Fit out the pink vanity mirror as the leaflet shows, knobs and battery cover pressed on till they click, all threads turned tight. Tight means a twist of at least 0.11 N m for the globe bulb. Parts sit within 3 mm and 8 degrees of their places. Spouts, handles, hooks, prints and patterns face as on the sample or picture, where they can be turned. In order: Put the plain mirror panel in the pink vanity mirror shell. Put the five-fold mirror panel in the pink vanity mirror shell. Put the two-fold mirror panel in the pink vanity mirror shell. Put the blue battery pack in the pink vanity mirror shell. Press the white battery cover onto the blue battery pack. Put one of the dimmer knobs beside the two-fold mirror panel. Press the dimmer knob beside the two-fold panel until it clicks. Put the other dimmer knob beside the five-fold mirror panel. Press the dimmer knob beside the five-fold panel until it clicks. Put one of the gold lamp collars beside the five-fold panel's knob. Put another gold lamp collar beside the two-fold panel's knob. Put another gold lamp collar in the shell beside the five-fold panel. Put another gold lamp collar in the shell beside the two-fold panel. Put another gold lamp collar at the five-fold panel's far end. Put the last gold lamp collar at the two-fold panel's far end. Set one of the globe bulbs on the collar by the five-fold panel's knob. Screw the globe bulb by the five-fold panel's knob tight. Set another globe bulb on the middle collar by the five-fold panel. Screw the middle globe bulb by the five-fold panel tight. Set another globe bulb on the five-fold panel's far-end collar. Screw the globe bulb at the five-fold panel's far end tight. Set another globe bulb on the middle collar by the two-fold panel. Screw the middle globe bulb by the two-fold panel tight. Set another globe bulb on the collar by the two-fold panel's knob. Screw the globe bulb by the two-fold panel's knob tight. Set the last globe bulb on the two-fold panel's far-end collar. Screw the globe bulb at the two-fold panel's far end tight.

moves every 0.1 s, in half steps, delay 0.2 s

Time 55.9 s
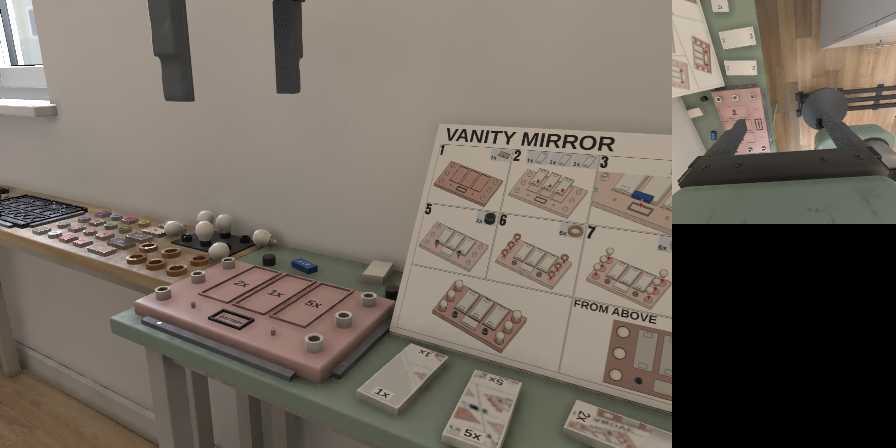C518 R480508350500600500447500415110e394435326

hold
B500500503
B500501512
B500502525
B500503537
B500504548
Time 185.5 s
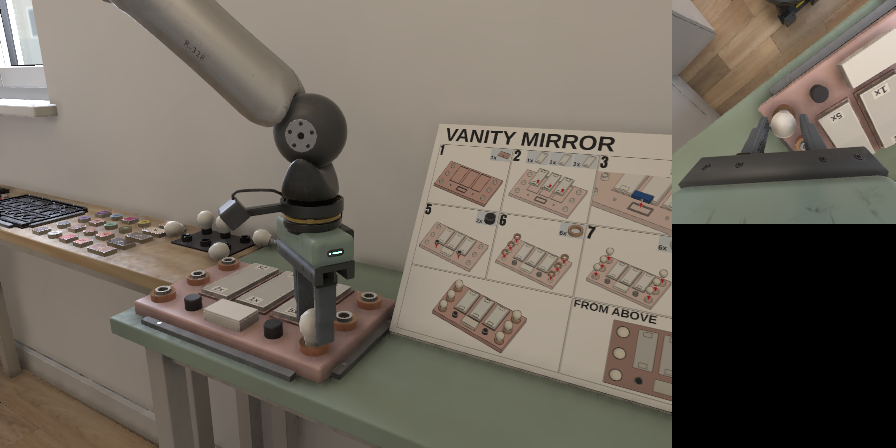C518 R491577382500600500454500589044e419465390

R500474500
R498452502500494498500
R492454517502466498500
R485470532505438497500
R484486542505422495500
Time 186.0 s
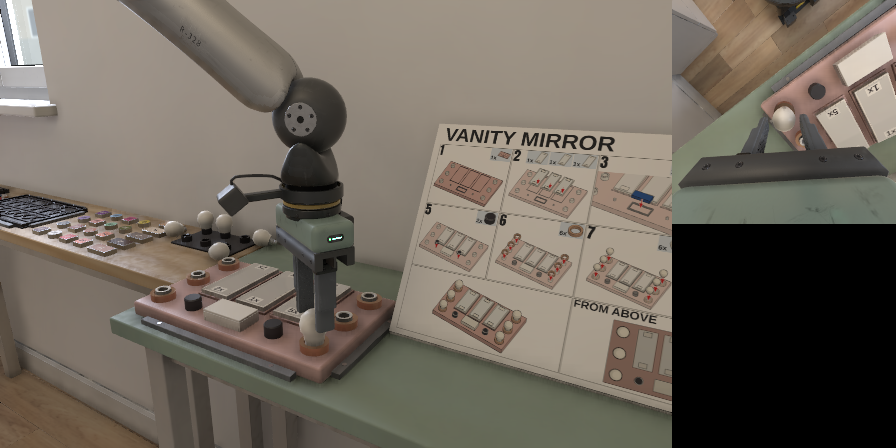C518 R490571382501600500449500586044e415460387

R479494546503414492500
R479500548503412492500
R479500546503412490500
R481500546503412490500
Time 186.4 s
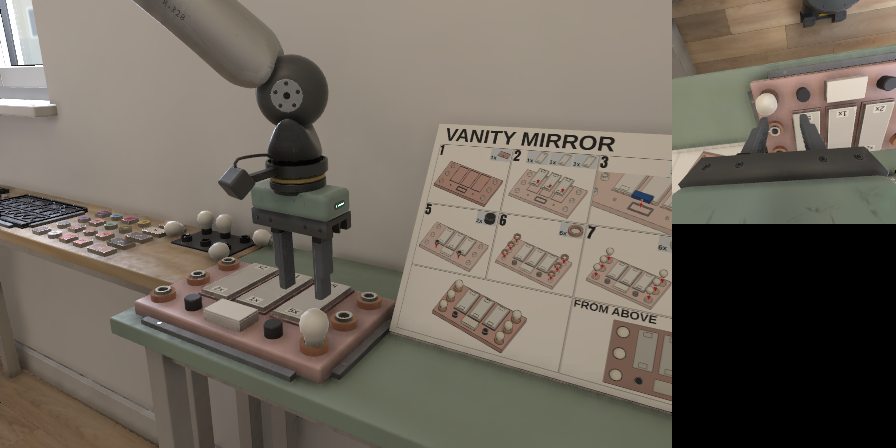C518 R486568392504600504409501542044e412454382

R479498546501414490500
R479500546500414488500
R479500548500414486500
R479500548500414486500
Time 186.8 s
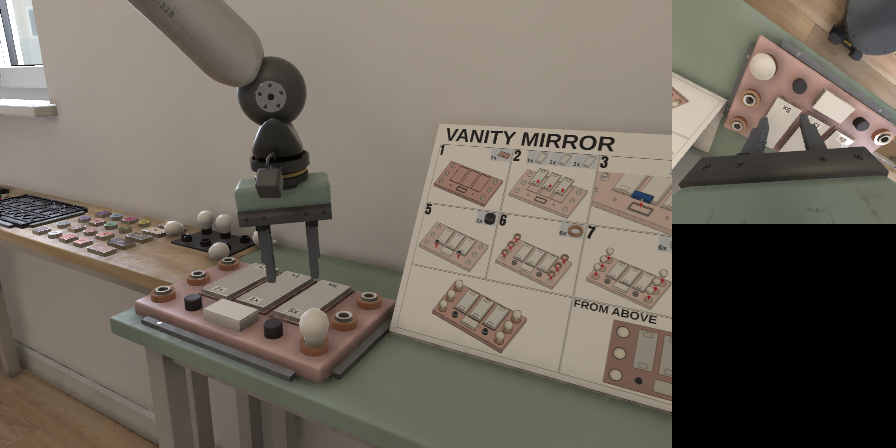C518 R482568402507599509403509477044e411451377

R477498551498414486500
R471498563498414484500
R464500580498414484500
R458500595496420483500e485506522
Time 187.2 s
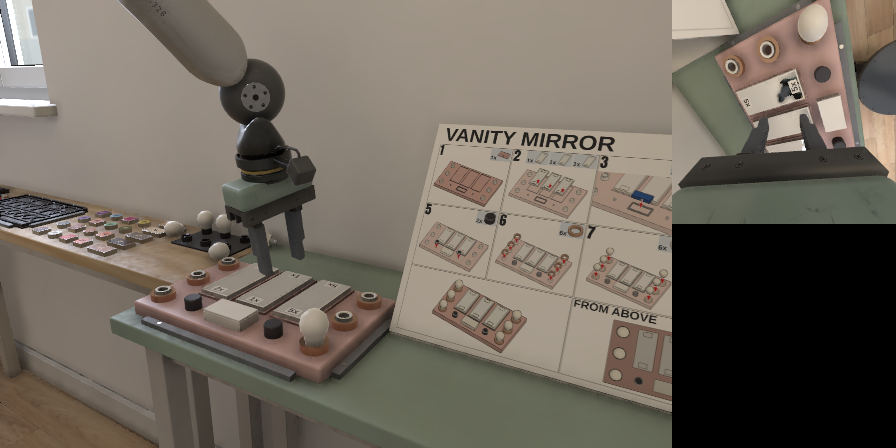C518 R476568415511598515446518418044e411449375

R450500608496426483500
R445500615496436483500
R447500616496446485500
R445498617498448488500
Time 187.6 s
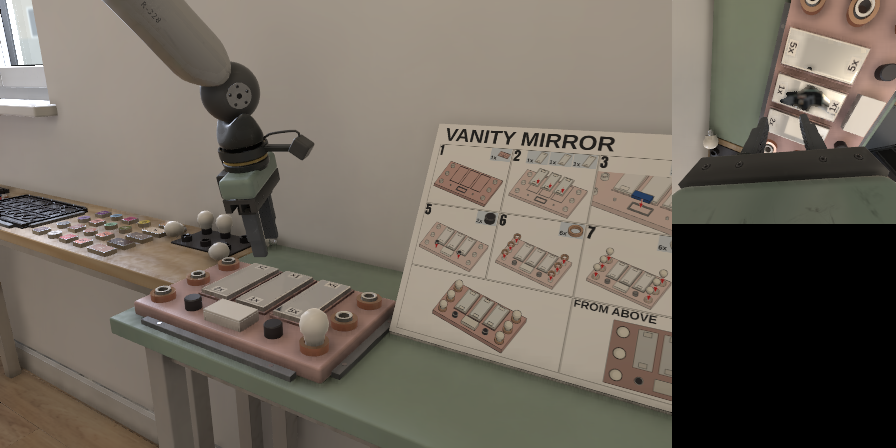C518 R467567435513597519496519402044e407451381

R445498615498450488500
R446500614496452487500
R445500615496452485500
R445500615496450485500
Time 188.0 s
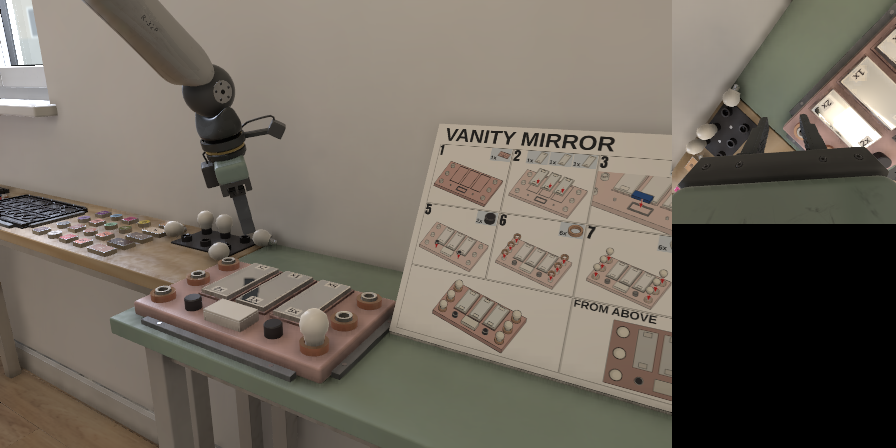C518 R455567461515596521536515408044e403457391

R446500614496450485500
R451500606496454487500
R457500593498460488500
R471514565499474492500
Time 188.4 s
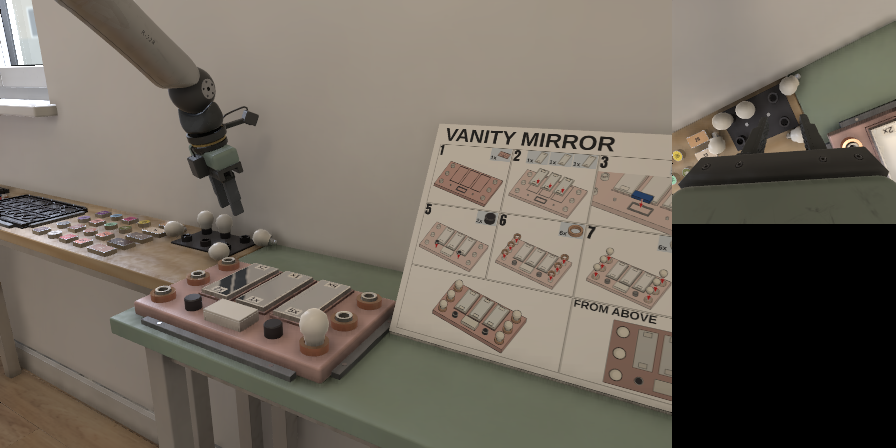C518 R443567486517596524569505428044e399467403

R483526536499486496500
R494524515500494498500
R497512506
R500506500
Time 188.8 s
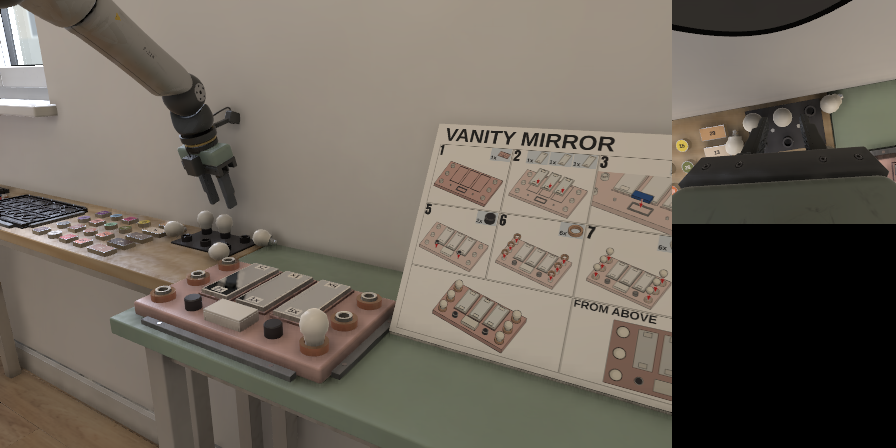C518 R438571498518595525581500441044e398474408

R502504498500500500500
hold
hold
hold
